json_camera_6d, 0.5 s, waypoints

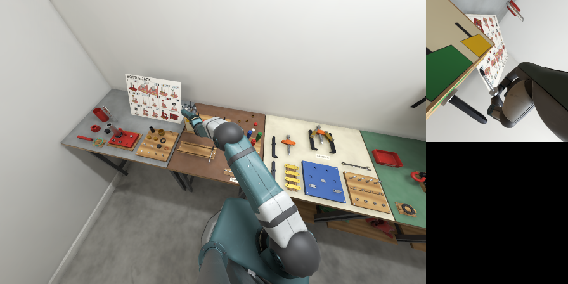R -148 -245 927, 15 -82 55, -99 -14 6, 0, tips 17 35 106, 19 54 108, 7 44 67. Base. Head 25 58. Camera 859, 0 -54 -84
{"arm": {"position": [-0.148, -0.245, 0.927], "rotation": [-0.027, 0.548, 0.836, -0.988, -0.144, 0.062], "gripper": 0.000, "thumb": [0.017, 0.035, 0.106], "index": [0.019, 0.054, 0.108], "middle": [0.007, 0.044, 0.067]}, "base": [0.000, 0.000, 0.000], "head": [0.428, 1.005]}

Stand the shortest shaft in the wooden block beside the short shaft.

{"arm": {"position": [-0.149, -0.237, 0.933], "rotation": [-0.022, 0.544, 0.839, -0.988, -0.141, 0.066], "gripper": 0.000, "thumb": [0.018, 0.037, 0.105], "index": [0.019, 0.052, 0.107], "middle": [0.007, 0.044, 0.067]}, "base": [0.000, 0.000, 0.000], "head": [0.425, 1.003]}
